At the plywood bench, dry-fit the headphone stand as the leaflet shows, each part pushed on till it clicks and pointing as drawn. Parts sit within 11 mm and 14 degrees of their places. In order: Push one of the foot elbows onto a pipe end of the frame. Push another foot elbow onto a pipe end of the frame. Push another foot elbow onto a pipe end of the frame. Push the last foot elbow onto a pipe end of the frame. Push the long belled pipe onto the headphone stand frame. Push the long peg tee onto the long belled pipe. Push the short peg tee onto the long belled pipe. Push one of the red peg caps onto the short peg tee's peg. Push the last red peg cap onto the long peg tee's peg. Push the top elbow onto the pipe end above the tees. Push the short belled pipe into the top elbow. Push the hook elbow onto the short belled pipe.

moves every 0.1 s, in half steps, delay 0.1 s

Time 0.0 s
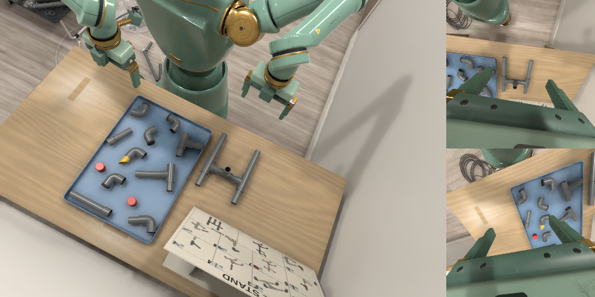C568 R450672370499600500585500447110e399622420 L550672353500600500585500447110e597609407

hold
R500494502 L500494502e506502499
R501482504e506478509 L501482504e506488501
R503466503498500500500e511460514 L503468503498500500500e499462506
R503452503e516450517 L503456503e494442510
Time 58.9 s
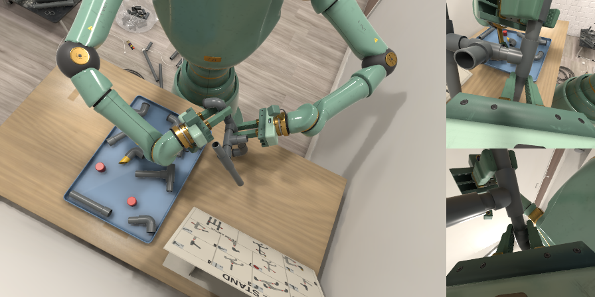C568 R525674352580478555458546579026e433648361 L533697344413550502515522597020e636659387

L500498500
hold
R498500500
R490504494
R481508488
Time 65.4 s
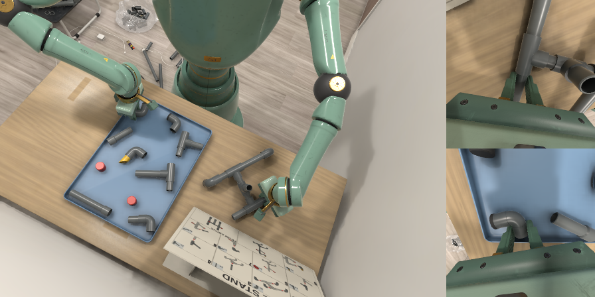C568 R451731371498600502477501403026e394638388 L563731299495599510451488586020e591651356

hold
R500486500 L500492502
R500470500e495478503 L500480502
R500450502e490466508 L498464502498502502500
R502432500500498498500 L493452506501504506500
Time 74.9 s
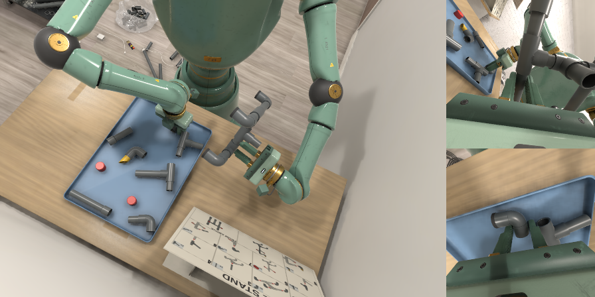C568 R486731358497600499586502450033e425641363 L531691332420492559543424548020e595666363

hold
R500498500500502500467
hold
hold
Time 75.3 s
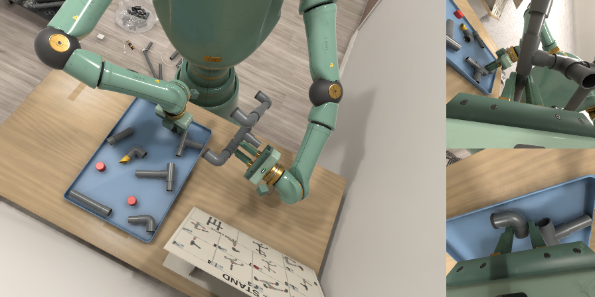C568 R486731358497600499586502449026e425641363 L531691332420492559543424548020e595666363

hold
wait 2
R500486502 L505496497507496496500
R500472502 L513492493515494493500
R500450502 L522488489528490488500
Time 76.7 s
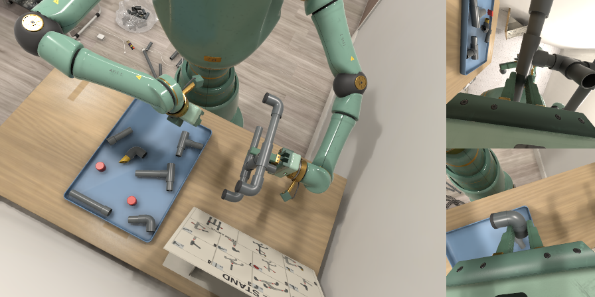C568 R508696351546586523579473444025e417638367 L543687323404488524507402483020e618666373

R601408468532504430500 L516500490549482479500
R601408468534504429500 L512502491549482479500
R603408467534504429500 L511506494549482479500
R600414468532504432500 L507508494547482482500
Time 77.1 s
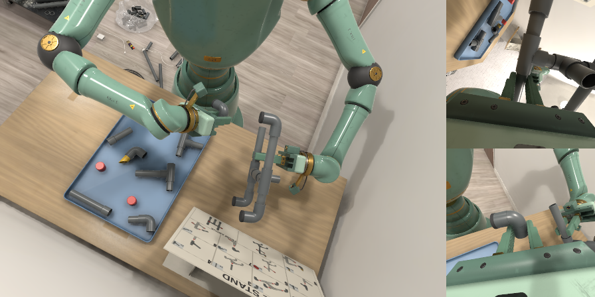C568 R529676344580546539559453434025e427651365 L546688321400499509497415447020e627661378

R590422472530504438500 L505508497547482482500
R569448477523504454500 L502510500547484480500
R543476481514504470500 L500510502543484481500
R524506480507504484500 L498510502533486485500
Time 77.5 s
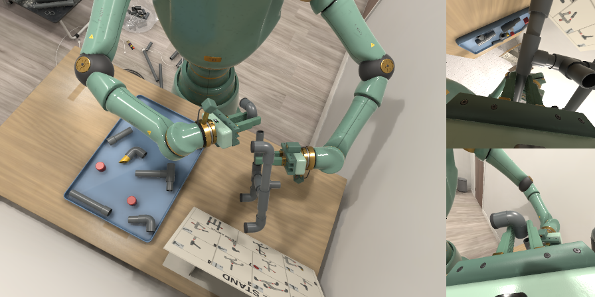C568 R543665339590512542542448426025e439661364 L546690320401511499494437422020e631657381

R513524483 L498506502523492491500
R507524486 L498502502511496496500
R502516491 L498498500
R502508498
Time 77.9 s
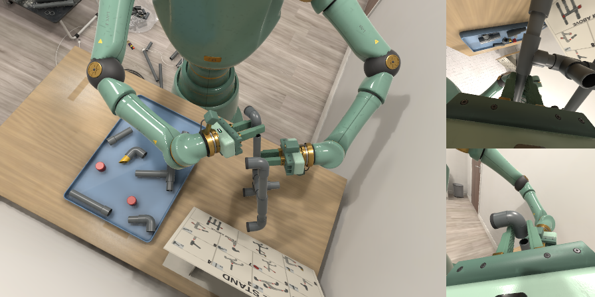C568 R546669335591507541538447424025e445664364 L546692321402518495495451413020e634654381

hold
hold
hold
R502506498
R505514493
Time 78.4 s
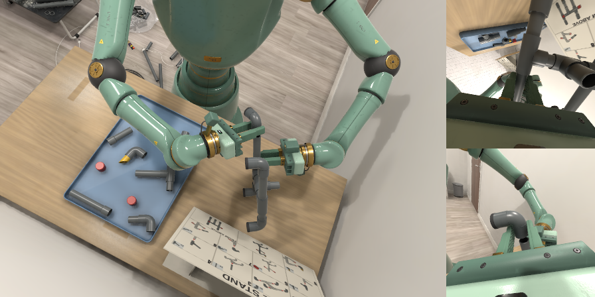C568 R546670335591507541538447424025e446664364 L546692321402518495495451413020e633654381

R506516490500502500500
R505512493
R503510493
R501510496
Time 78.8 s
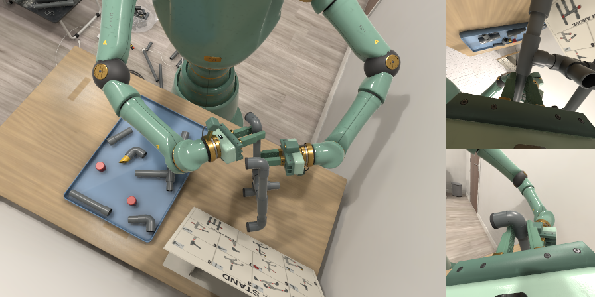C568 R547673333591507540538447424025e448665364 L546692321402518495495451413020e633654381

R502506498
R500502500
hold
L500498502
hold
R500504498
R501508496
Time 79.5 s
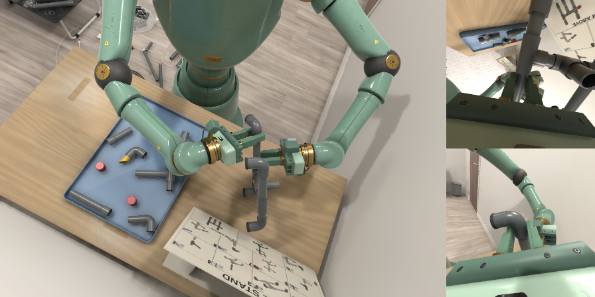C568 R547674332591507540538447424025e449665364 L546692321402518495495451413020e633654381

R501510496
R501508496500500500518
R500506498
hold
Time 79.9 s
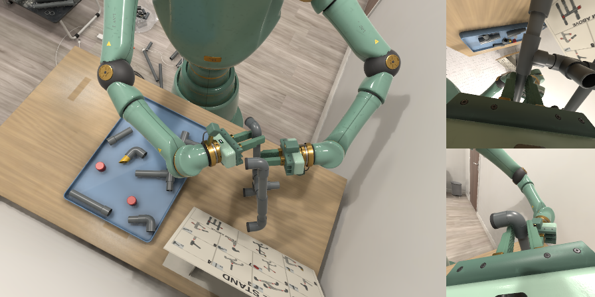C568 R548676331591507541538447424034e451665364 L546692321402518495495451413020e633654381

hold
hold
R504502499
R506506499502502498500 L498498500497498503500
R506504499504512491500 L498498500495490507500
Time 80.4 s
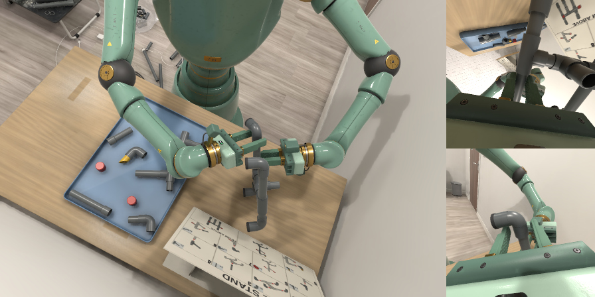C568 R548677331591507540538447424043e452665364 L546692321402518495495451413020e633654381

R503500497507526484500 L500496500495480513500
R499496496508540478500 L500494500492470518500
R499494496511546473500 L500496500492464520500
R497494497510548471500 L500498502492462522500
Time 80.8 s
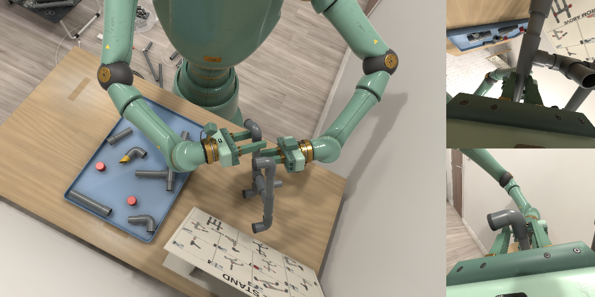C568 R549677330598493520513448416043e445679374 L546692320403507477516447416020e637661390

R497496495510548471500 L502498502492464522500
R497496497508536480500 L502498500493474516500e498540537
R498498498505522487460 L500498500496484511500
R500498500501510494460 L500498500497492505500
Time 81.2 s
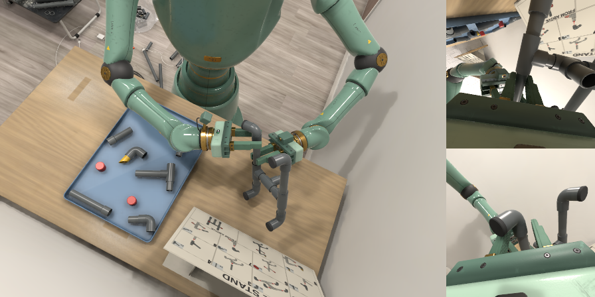C568 R549676329597477492482453414043e444690384 L546692320410494457539448424020e637669397

R500500500500504498475
L498496502
hold
hold
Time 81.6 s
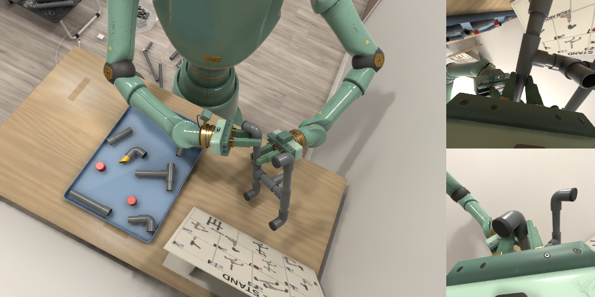C568 R549676329596474488477454414025e445692387 L546692320412492454543449426020e637670399

R501498504497484507500 L498498502501512494500
R502498508493468514500 L497498503501524487500
R501500506490458521500 L496498501504532481500
R502502508489454527500 L498500502506536478500
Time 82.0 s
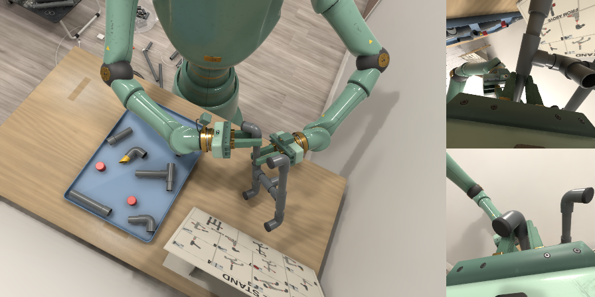C568 R549676330598480503492451413025e444687382 L546692320407498464531448421020e637666395

R504500509488450529500 L499498504505538476500
R502502508490452529500 L499498504504536479500
R499502504492464522500 L498500502504526483500
R499500504494478511500 L498496502502516489500
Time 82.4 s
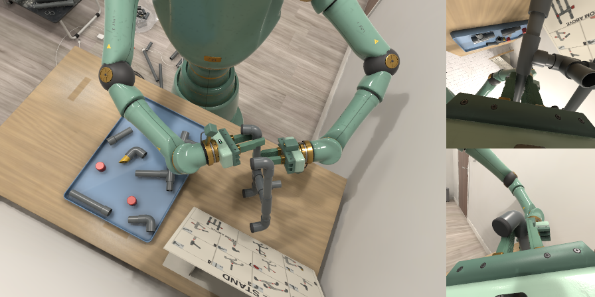C568 R549677330593501536531448420025e450671367 L546692320402515490501449414020e635656384

R502504500497490507500 L497490505499510496500
R503510495499498504500 L497486507498504502500
R503514493498502502500 L494484510497502507500
R502516491 L492482510497504507500
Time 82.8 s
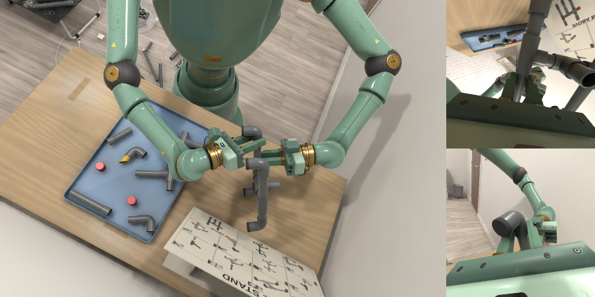C568 R549678330591505542538448424025e455665364 L547692321402519495495451413020e634653381

R500516492497504503500 L490480510
L490482510
R498508498498502502500 L491488506497504505500
R496500501500502500500 L492496502497502503500
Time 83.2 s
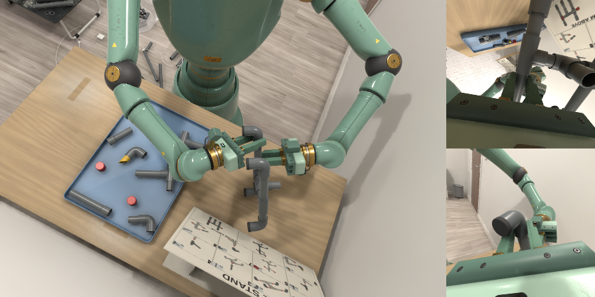C568 R549678330591505542538448424026e455665364 L547692321402519495495451413020e634653381

R497498503500500498500 L494498499
R499496504 L498500500
R501494506
hold
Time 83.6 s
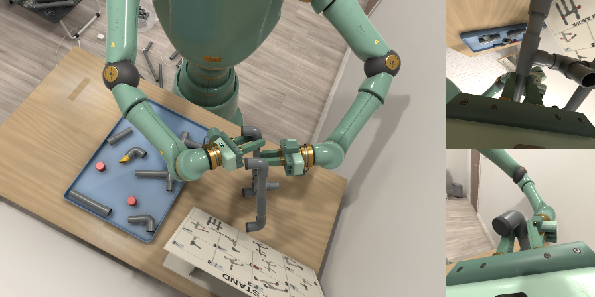C568 R548678330591506541538448424025e454666364 L546692321402518496495450413020e633654381

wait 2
R501496504500498498500
R500498502500500500521 L500498502
hold
R498500502
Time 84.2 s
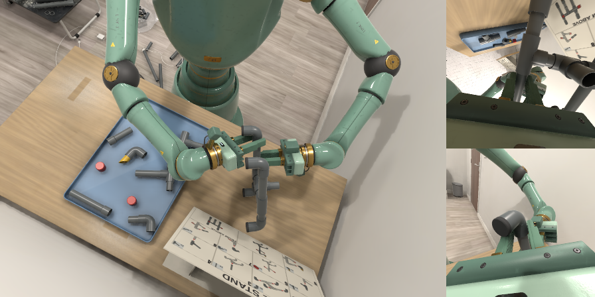C568 R549677330591506541538448424047e454665364 L546692321402518495495450414020e633654381

hold
R498500500
R489500496
R477500491
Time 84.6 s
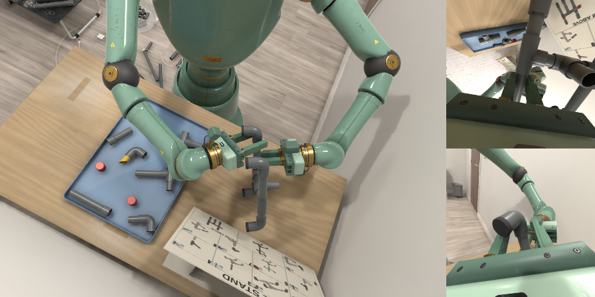C568 R548678330591506541538448424046e454666364 L546692321402518495495450414020e633654381

R461500480
R449502472500500500491 L500498502498502498500
R447502471500502502500 L500498502496504499500
R447502471501504506500 L502500502491508498500
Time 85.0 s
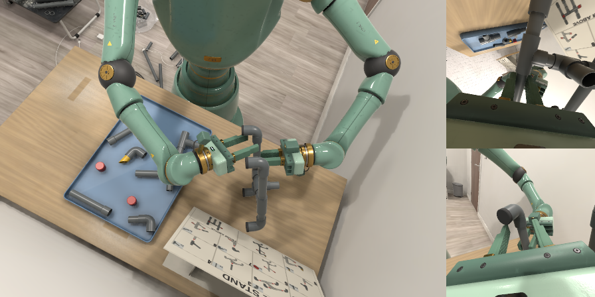C568 R541678326591506541538448424039e451664364 L546692321402518496494450414020e633654381

R433506465506512511500 L506502501483518496500
R417508455510520518500e435482502 L512506499474528491500
R403512449511524522500 L514510499469536488500
R397514449511526524500 L516512499464542487500
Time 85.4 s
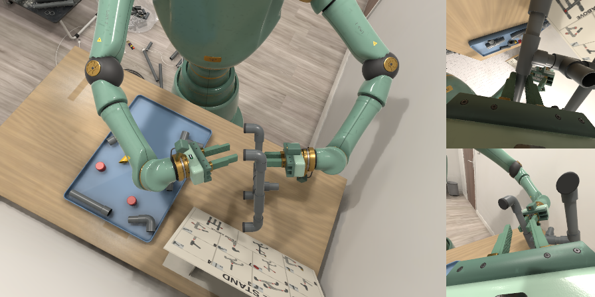C568 R527680318593512534535454418037e442661364 L548694321403522506482440422020e630653377

R393518449513526524500 L516512499462544486500
R395518451513526524500 L516514497462542486500
R397520457512526526500 L515516495462542486500
R397522461512526526500 L515516495462544486500
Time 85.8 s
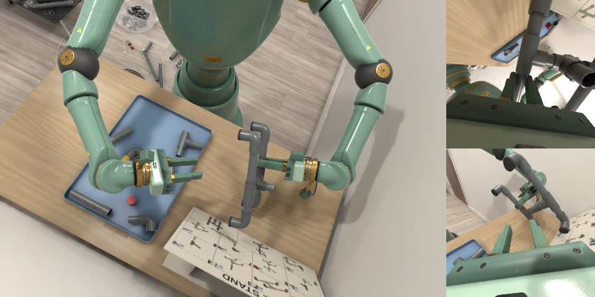C568 R504683307595526517525468409037e429657366 L551697320411536528455426450020e621651369

R398526465512526526500 L513516493462544486500
R401528466511528524500 L514518491462544486500
R403528470511528524500 L514520489464542485500
R402532474514528526500 L512520487462544486500
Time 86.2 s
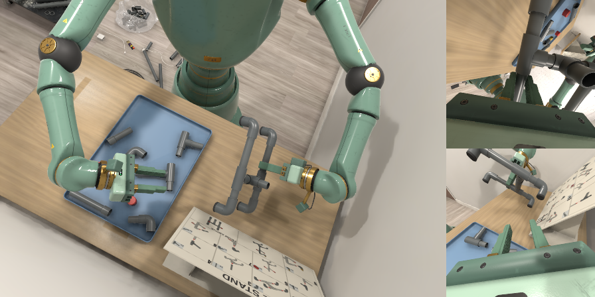C568 R480690298590544499509481402037e418652370 L555701318430556543435424494020e609646360

R403534478514526526500 L512520487462544486500
R404536482512526526500 L511520485463544488500
R407536485512528526500 L510520481463542488500
R408540489514528526500 L508520480463542488500
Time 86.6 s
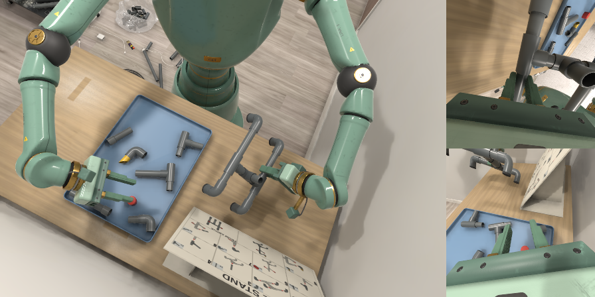C568 R459697294578561488491491401037e412649372 L557706315451575545433435536020e601642357

R411540495513526524500 L506520480464542487500
R409544497512526526500 L506522478464544485500
R412544501512528526500 L503520477464542485500
R417544504511526524500 L503518477464542487500
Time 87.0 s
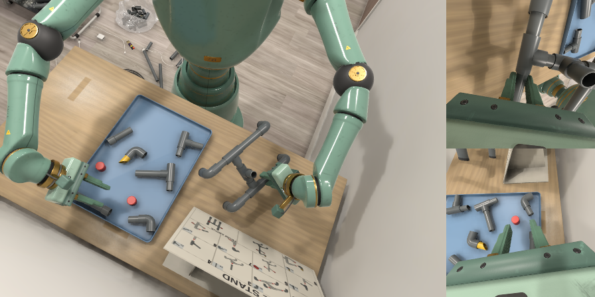C568 R442705293565574481475497403037e410648374 L559711311471589536443454568020e599640356

R426540508511524522500 L501520475465542489500
R439536509509520521500 L500520473465542489500e500486498
R460522506505512513500 L498520474465540489500
R482510504503506505500 L496520474467538489500
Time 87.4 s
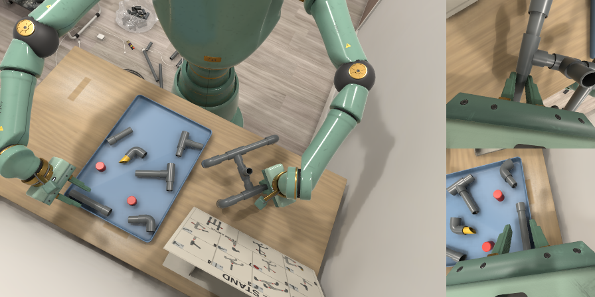C568 R425715294547585477457499410037e407648376 L559717304491599514468484593020e598636355

R494502501 L496522480476528493500
L496522489487518497500
L499518496
L500512500498502500500
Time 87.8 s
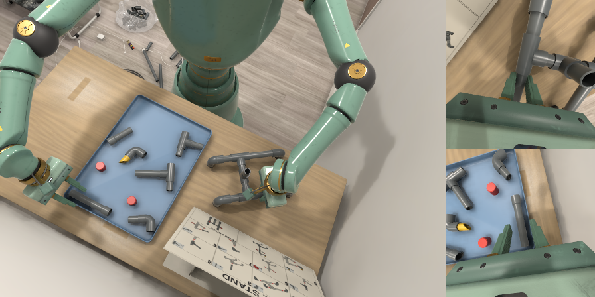C568 R423716294546586477456500410037e407648376 L558721300497600500486500599020e598637355

L500506502500500500500
hold
hold
L500498502
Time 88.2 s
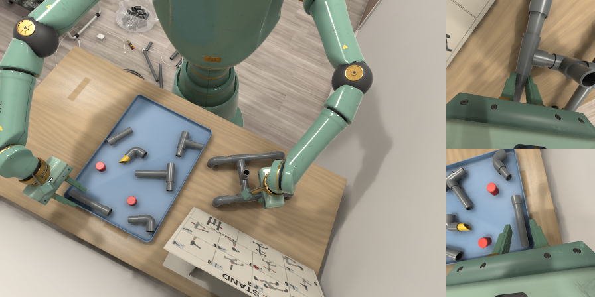C568 R423716294546586477456500410037e407648376 L558724300497600499487501599020e597639355

hold
hold
L500500502500500500522
hold
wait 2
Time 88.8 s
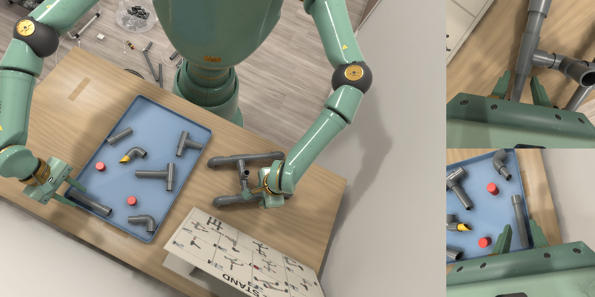C568 R423716294546586477456500410037e407648376 L558724300497600499487500599042e597639355

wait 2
L500492502
L500482502
L502464500
L502446500
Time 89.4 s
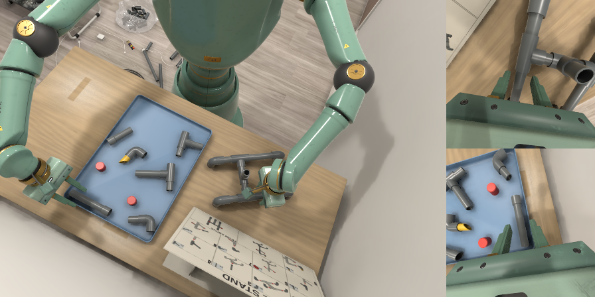C568 R423716294546586477456500410037e407648376 L558720300497600499487501599042e598636355

L501436504499500506500
L502434510499500516500
L502428518497500533500
L501412524493500555500
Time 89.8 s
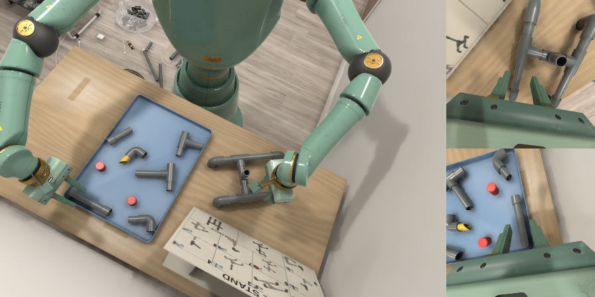C568 R423716294546586477456500410037e407648376 L558706302485599498487500599042e609629359

L503400532490500568500
L504396538489500574500
L503398542490500576500
L501398545490500578500
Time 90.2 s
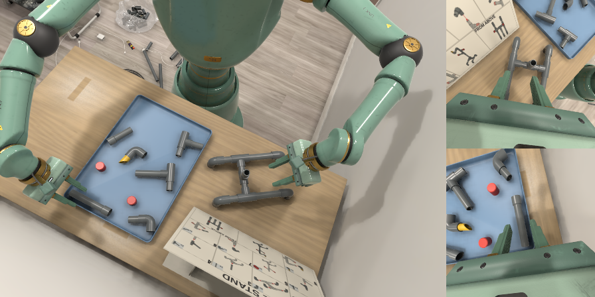C568 R423716294546586477456500410037e407648376 L559687309444583492487501599042e628631370

L504400548490500578500
L505404552490502578500
L507408554490502576500
L507414554489500574500e533530567
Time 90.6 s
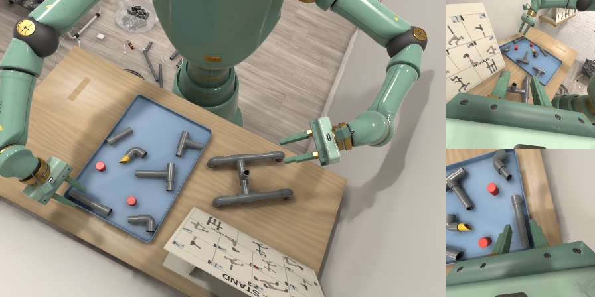C568 R423716294546586477456500410037e407648376 L559666319409540488487500599042e642639388

L508432545491500561500
L507454531495500544500
L504474518498500527500
hold
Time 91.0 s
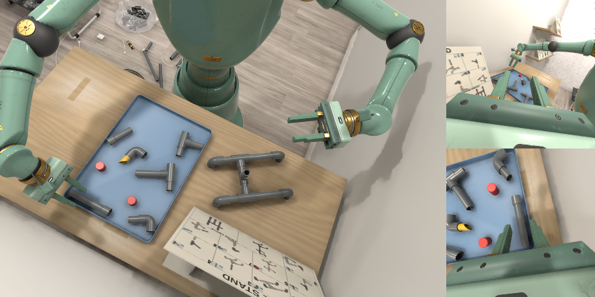C568 R423716294546586477456500410037e407648376 L561654328401503486486500599042e648644399

hold
hold
R506506501500500500495
R514516497
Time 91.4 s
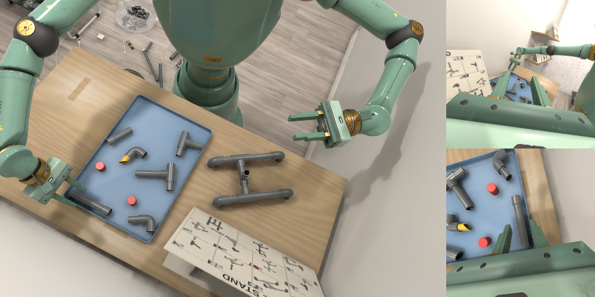C568 R423716294546586477456499410037e407648376 L561653328401500486486500599042e648645400

R523530493
R527538492
R523534493
R517526492
